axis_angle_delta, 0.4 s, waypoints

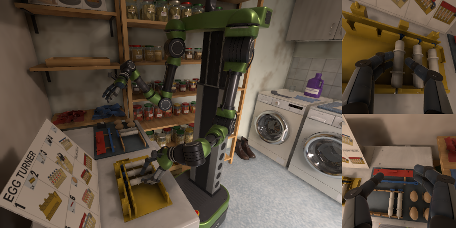R 531 -301 1108, 69 -12 -71, -17 -99 0, 65, tips 0 -42 145, 12 40 147, -12 40 147. L 596 166 896, 63 -37 -68, -29 -93 24, 23, tips 0 21 145, 12 -19 146, -12 -19 147. Base. Camera 879 625 1388, -63 -68 -37, -74 67 2

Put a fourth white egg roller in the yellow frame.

right position: 0.0 0.0 0.0; gripper: 6.5; thumb: 0.0 -0.1 0.0; index: 0.0 0.0 0.0; middle: 0.0 0.0 0.0
left position: -3.6 -4.2 5.2; rotation: 0.14 0.76 -0.63 0.7; gripper: 3.0; thumb: 0.0 0.3 0.0; index: 0.0 -0.4 0.1; middle: 0.0 -0.4 0.0
base: 0.0 0.0 0.0
